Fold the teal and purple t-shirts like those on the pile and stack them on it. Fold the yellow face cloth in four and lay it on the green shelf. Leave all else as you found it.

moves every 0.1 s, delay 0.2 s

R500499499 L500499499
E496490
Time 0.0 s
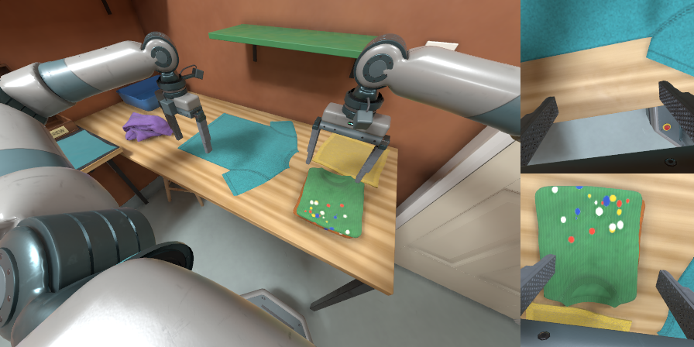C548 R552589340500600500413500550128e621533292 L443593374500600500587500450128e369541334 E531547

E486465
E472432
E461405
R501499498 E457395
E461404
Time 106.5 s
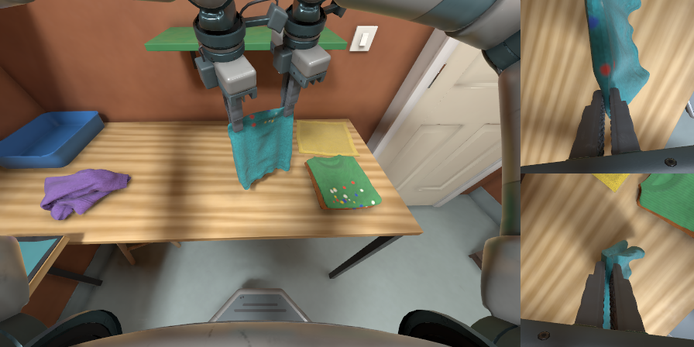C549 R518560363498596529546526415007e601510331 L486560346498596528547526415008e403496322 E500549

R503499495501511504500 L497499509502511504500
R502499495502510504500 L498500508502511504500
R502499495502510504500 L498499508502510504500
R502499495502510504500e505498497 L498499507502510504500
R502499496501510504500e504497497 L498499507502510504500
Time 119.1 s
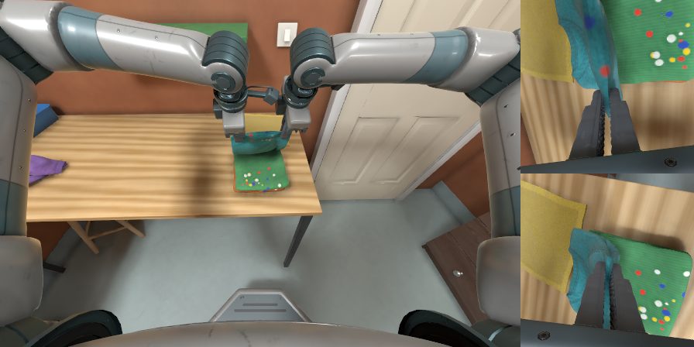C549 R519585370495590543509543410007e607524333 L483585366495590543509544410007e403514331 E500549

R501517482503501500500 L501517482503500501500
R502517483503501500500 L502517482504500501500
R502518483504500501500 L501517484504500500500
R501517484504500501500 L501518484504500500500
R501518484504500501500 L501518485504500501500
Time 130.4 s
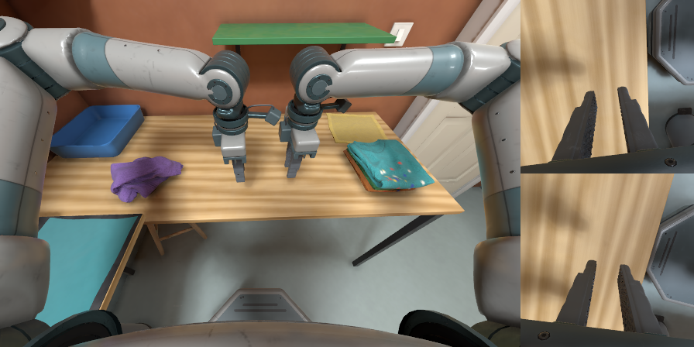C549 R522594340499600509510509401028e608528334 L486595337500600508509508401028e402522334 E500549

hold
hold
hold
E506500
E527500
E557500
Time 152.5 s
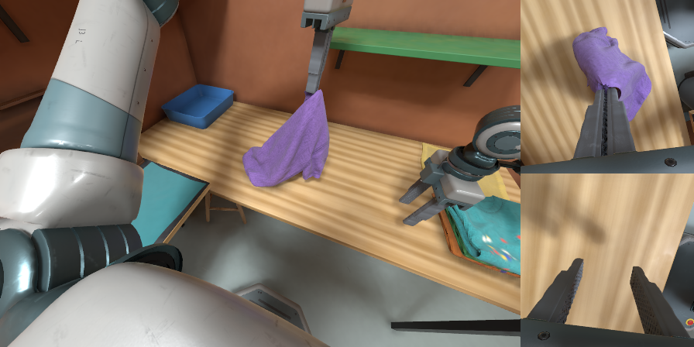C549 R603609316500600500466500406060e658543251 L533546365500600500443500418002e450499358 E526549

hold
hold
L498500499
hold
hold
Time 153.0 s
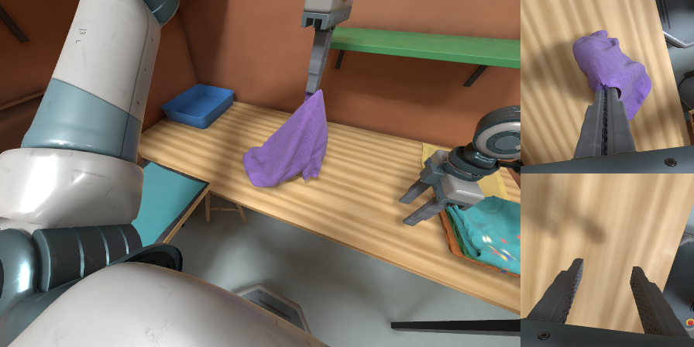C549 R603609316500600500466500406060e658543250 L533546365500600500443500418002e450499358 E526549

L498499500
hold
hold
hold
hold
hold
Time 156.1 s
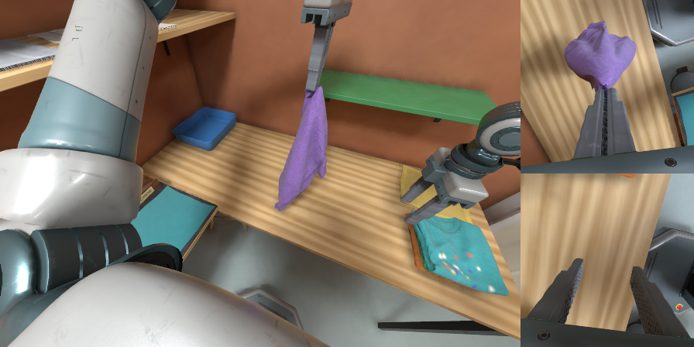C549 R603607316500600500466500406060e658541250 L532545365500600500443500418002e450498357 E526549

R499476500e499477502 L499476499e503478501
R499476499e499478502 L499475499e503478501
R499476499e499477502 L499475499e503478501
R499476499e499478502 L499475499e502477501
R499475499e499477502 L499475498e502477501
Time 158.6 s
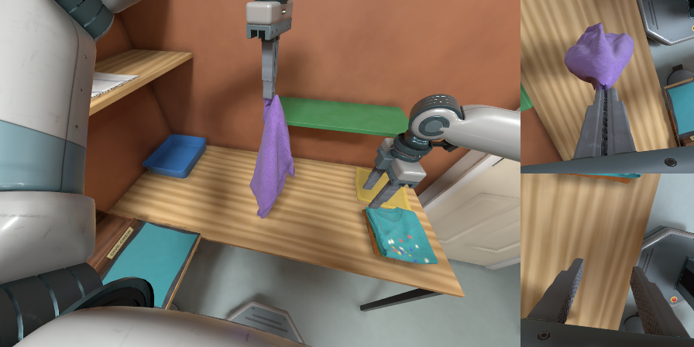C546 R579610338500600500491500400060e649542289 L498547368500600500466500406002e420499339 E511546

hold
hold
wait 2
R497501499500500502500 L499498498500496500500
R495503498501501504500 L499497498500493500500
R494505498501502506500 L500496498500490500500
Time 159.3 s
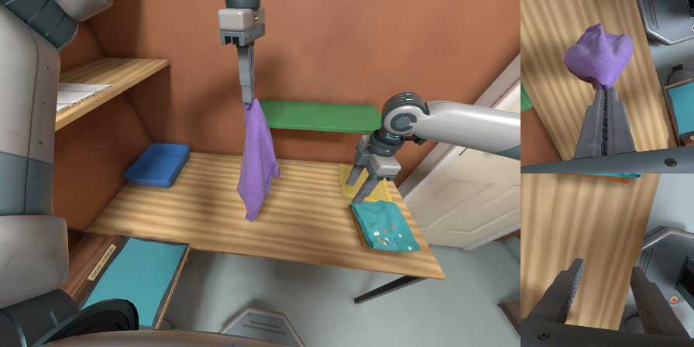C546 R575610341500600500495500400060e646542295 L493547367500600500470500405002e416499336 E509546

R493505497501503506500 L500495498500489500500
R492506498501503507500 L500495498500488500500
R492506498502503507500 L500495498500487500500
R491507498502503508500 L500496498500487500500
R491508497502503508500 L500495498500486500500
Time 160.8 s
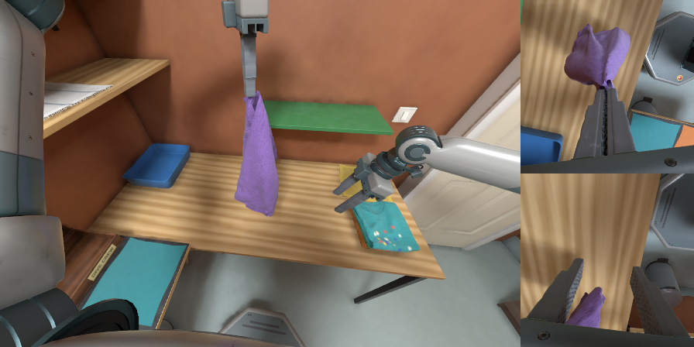C546 R564621339466593509480502402060e655555282 L494543366500600500531500405002e418493333 E509546

R488508497502504510500 L500495498500482499500
R488509497502504511500 L500495498501482500500
R488509497502505511500 L500495497500482500500
R488509498502505511500 L500495497500481500500
R488508498503505510500 L500495498500481500500
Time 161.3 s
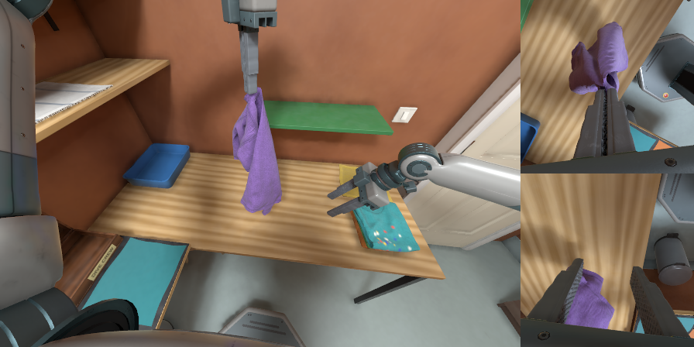C546 R560625339452587514474501403060e658561277 L495541366500600500556500417002e418489331 E509546

R487508498504505510500 L500495498500481500500
R487508497505505510500 L500496498500482500500
R487508497505505510500 L500496497500482500500e504492495
R487508497505505509500 L500496497500482500500
R488508498505505509500 L499495498501481500500
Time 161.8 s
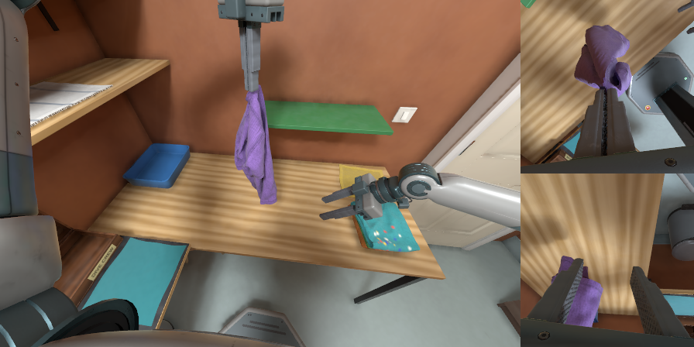C546 R554630338439576523466501406060e660568269 L495539366500600500578500438002e420486329 E509546

R488508498505505509500 L499495498501482500500
R488508498505505509500 L499496498500482499500
R487508498505504509500 L500496498500482499500
R487508498505504509500 L500496498500482500500
R488507498505505509500 L500496498500483500500
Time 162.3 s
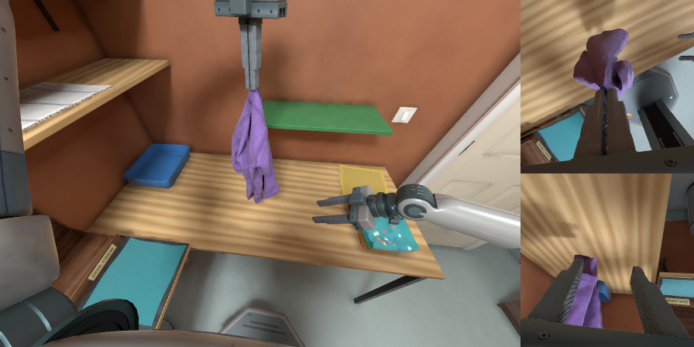C546 R550633338432567532459502409060e661572265 L496538365500600500591500459002e421483327 E509546

R488506497505505509500 L500497498500483500500e506493495
R489506497504505509500 L500497498500483500500
R488506497504504508500 L499496498500484500500
R488506498504504508500 L499496498501484500500
R488506498505504508500 L499497498501485500500
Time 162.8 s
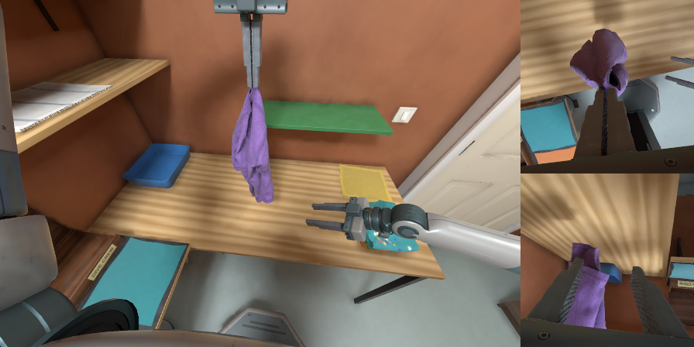C546 R545637337426553541452502412060e660580260 L496536365500600500599500487002e422480324 E509546

R489505499504504508500 L499497498500485500500
R490505498504504507500 L499497498500486500500
R490505498504504507500 L500497498500486499500
R491505498504504506500 L500497498500487500500
R491504498504503506500 L499498498500487500500
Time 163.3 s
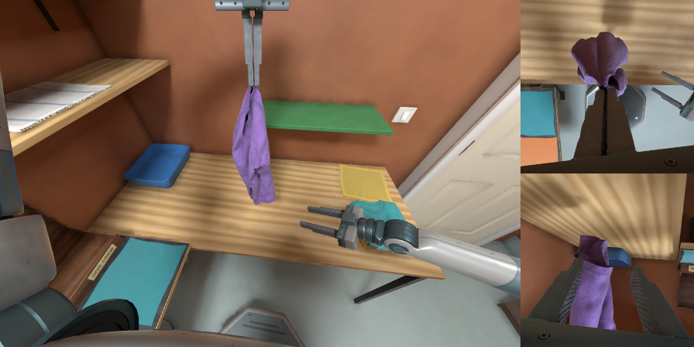C546 R541639337423543548447501415060e659588256 L497536365500600500600500507002e423478323 E509546

R491504498503503506500 L499498498500488500500e505495496
R491504498503503506500 L499498498500489500500
R492504498503503505500 L499498498500490500500
L499498499501493500500
hold
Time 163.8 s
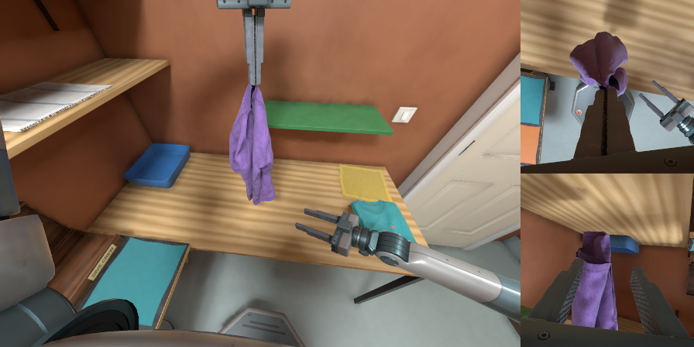C546 R537642336422533553443500418060e655599250 L497535364500600500597500525002e424476321 E509546

hold
L498499499
hold
hold
hold
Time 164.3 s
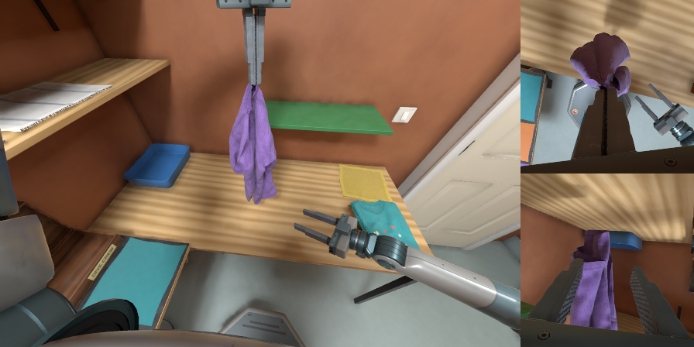C546 R537642336422531555442500418060e654603247 L497535365500600500595500530002e425475320 E509546

L498499498
hold
L498499498
hold
hold
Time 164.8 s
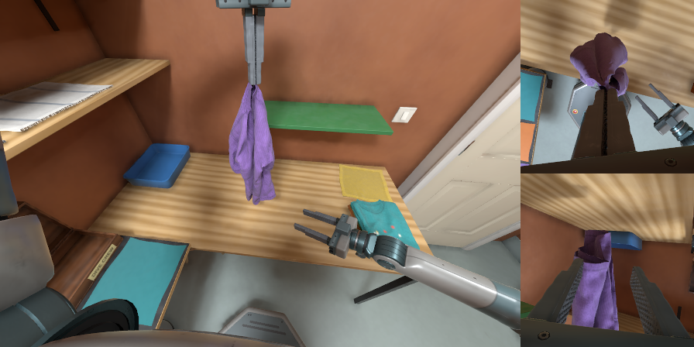C546 R537642336422531555442500418060e654603247 L497535364500600500595500530002e424475320 E509546

hold
hold
hold
L498499499
hold
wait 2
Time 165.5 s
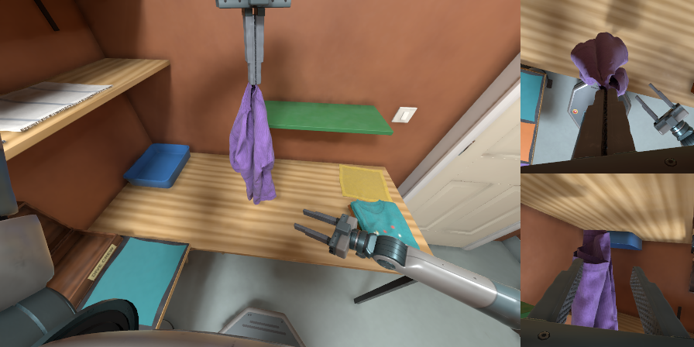C546 R537642336422531555442500418060e654603247 L497535364500600500595500530002e424475320 E509546

hold
hold
hold
hold
hold
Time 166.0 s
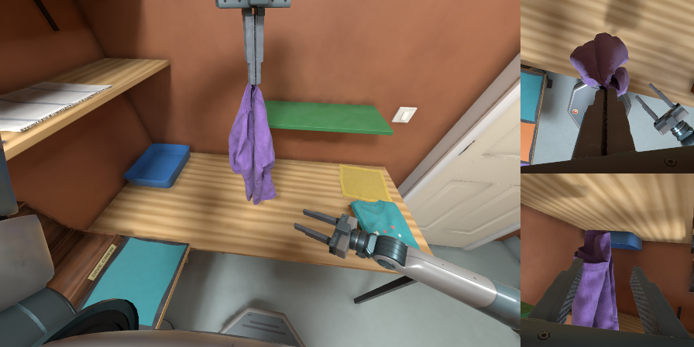C546 R537642336422531555442500418060e654603247 L497535364500600500595500530002e424475320 E509546

hold
hold
hold
hold
hold
hold
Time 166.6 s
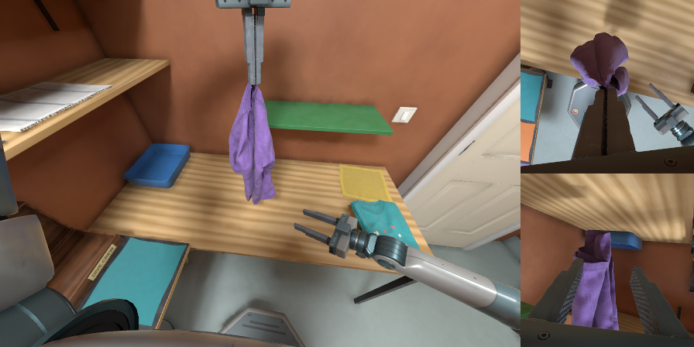C546 R537642336422531555442500418060e654603247 L497535364500600500595500530002e424475320 E509546

hold
hold
hold
hold
hold
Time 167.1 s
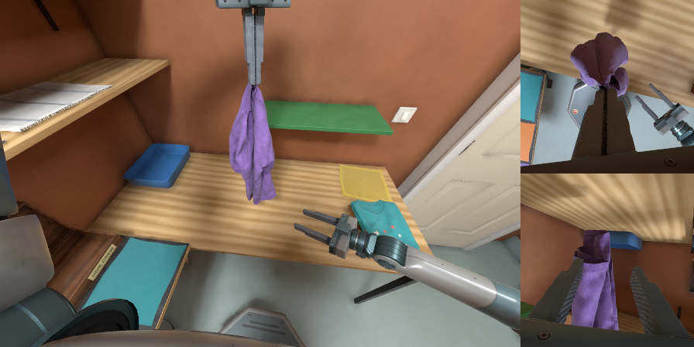C546 R537642336422531555442500418060e654603247 L497535364500600500595500530002e424475320 E509546

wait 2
R499491501500499501520
R499483504501497502500
R499475506501495502500
R499472507501494503500
R499470508502494503500
R499470508502494503500
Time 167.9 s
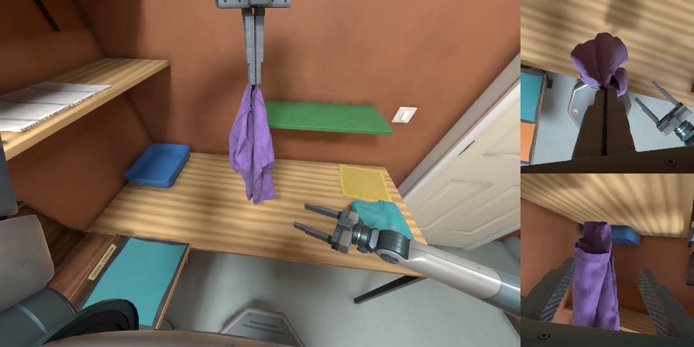C546 R537637338420529552446500416080e656598252 L497535364500600500595500530002e424475320 E509546

R499469508502494502500
R498468508501494502500e504450533
R498466508501493503500e501451531
R497464509502492503500
R497462510502492503500
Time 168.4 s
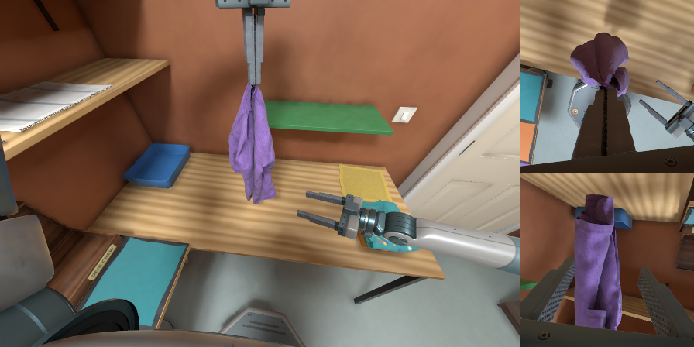C546 R537623342414524545453499412080e659578265 L497535364500600500595500530002e424475320 E509546

R497461512502492502500
R497460512501492502500
R497460512501492502500
R496461512501492502500
R495462512501492502500
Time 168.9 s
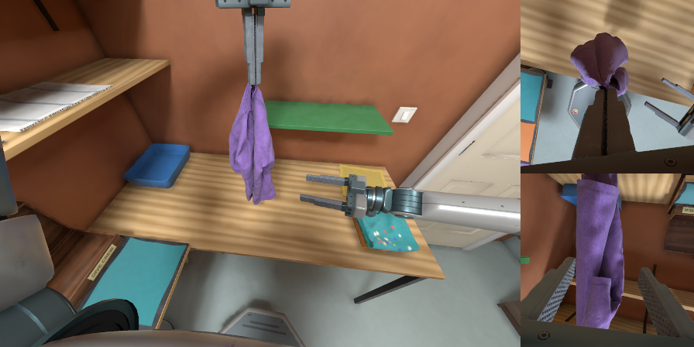C546 R536607347408520535464500407080e658557276 L497535364500600500595500530002e424475320 E509546

R495463512501493502500
R495465512501493502500
R495467511501494502500
R495469510501494502500e490482513
R495471509500494502500e491488512
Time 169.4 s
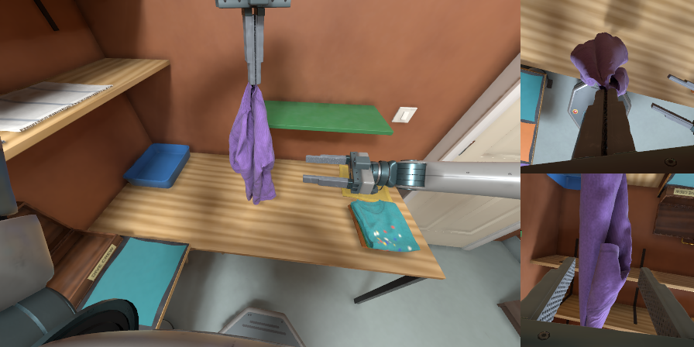C546 R535591353404516525475500403080e654541283 L497535364500600500595500530002e424475320 E509546

R495473508500495502500e491489511
R496479507501496501500e492492510
Re495493506
R498494501
hold
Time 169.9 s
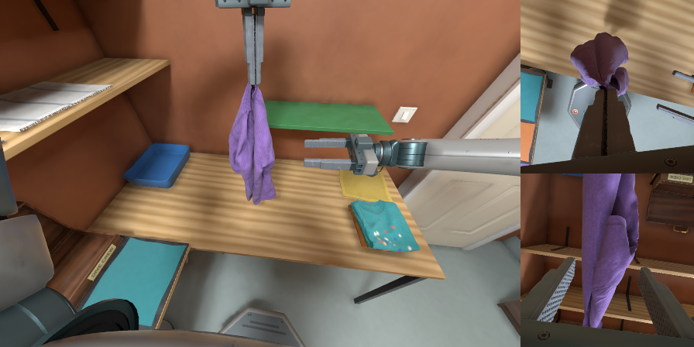C546 R533580357402514517483500402080e650534287 L497535364500600500595500530002e424475320 E509546

hold
hold
R495493498500501501472
R490487498500502501500
R485482497500503501500
R483480498500504501500
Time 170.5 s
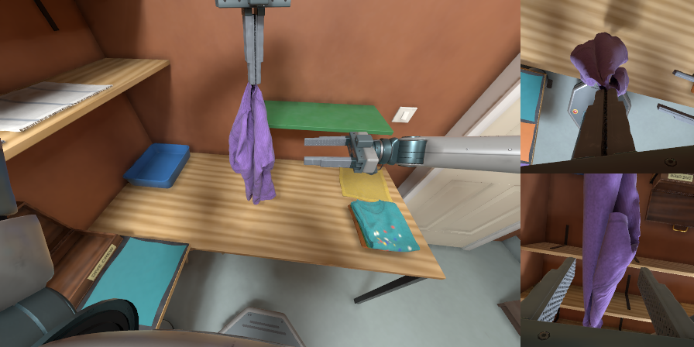C546 R533579357402513517483500402065e650533288 L497535364500600500595500530002e424475320 E509546

R481479498500504502500
R479479499501504502500
R477480500501504502500
R476482501501504502500
R476483502500503502500
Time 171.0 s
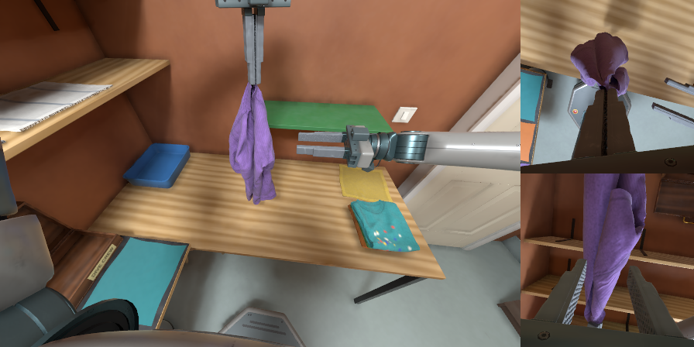C546 R526571357403511522477500403052e650533288 L497535364500600500595500530002e424475320 E509546

R475486503500502501500
R475487504
R476489504
R478491505
R480493504
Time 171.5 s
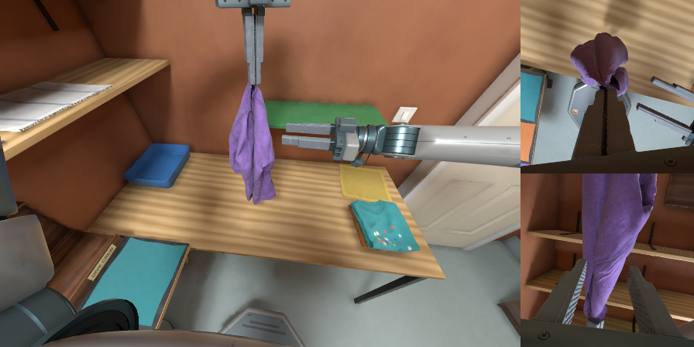C546 R516565358404509526473500404052e647535292 L497535364500600500595500530002e424475320 E509546

R487496503
hold
hold
hold
hold
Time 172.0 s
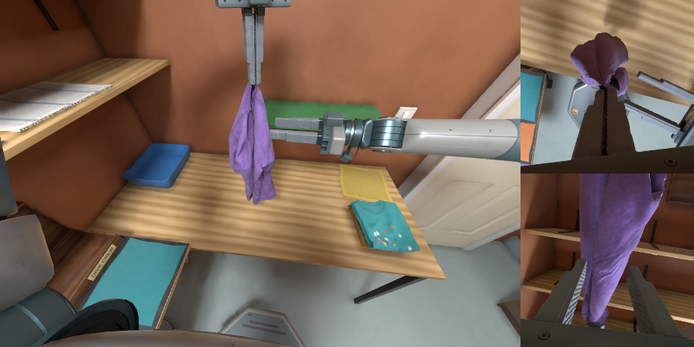C546 R509562360404509526473500404052e643536297 L497535364500600500595500530002e424475320 E509546

hold
hold
R498500499
hold
hold
R499499498
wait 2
R496499499
R492499500
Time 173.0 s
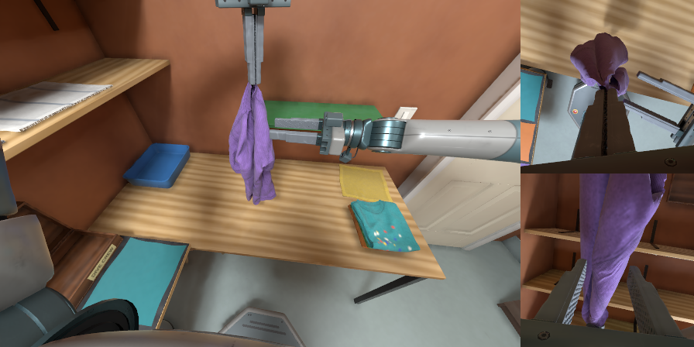C546 R509562360404509527473500404052e643536297 L497535364500600500595500530002e424475320 E509546

R488499501
R487499502
R486499502
R486499502501501501500
R487499501
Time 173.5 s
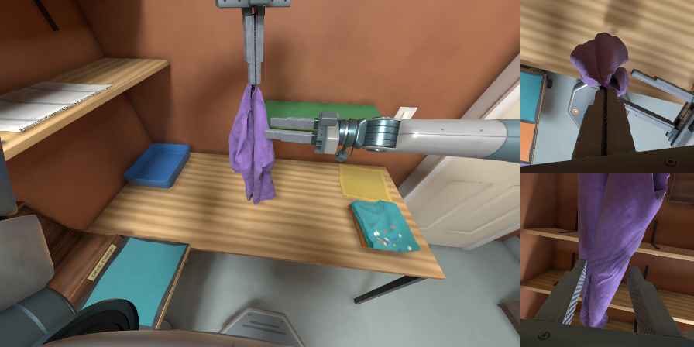C546 R505562361404509526473500404052e642537300 L497535364500600500595500530002e424475320 E509546

R489500500
R493499500500500500500
R496499499
R498499499
hold
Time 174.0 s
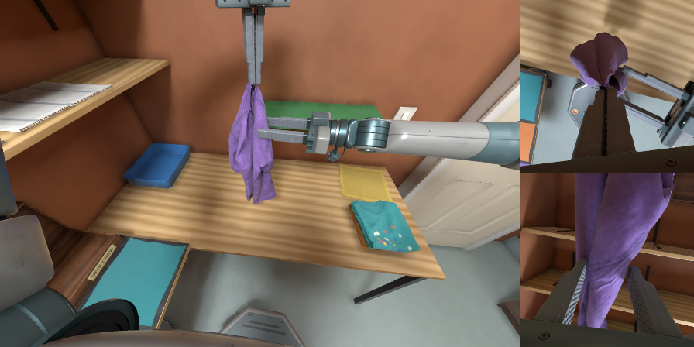C546 R501562362404508527473500404052e639542303 L497535364500600500595500530002e424475320 E509546

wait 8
R499499499500500500478
hold
hold
R499499498
hold
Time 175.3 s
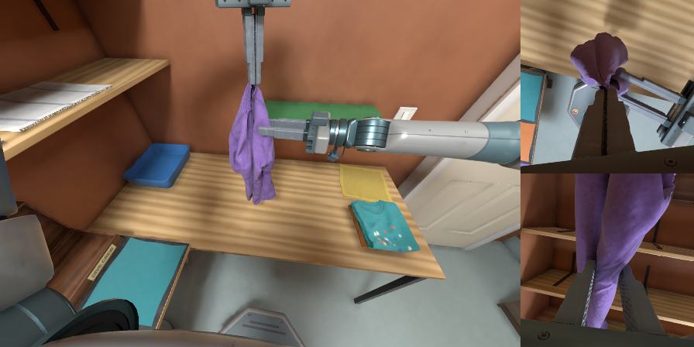C546 R501562362404508527473500404030e639542303 L497535364500600500595500530002e424475320 E509546

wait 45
R499499499500500500490
R499499499500500500490
R499499499500500500490
R499499498500500500490
R499499498500500500494
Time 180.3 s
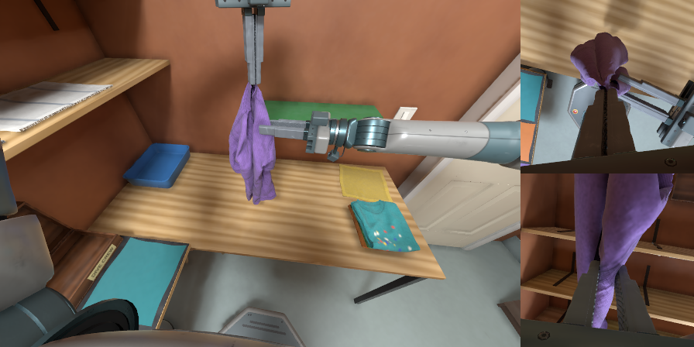C546 R501562362404508527473500404020e639541303 L497535364500600500595500530002e424475320 E509546

R499499498500500500495
hold
hold
hold
hold
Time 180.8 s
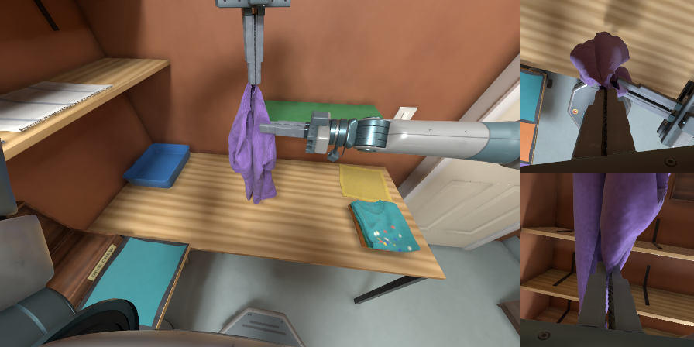C546 R501562362404508527473500404004e639541303 L497535364500600500595500530002e424475320 E509546

hold
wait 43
R499499499500500498500 L497499499500503500500
R500498499499499495500 L496499499500506500500
R500497498499499493500 L494499500500509500500
R500496498498499492500 L492499500500511500500
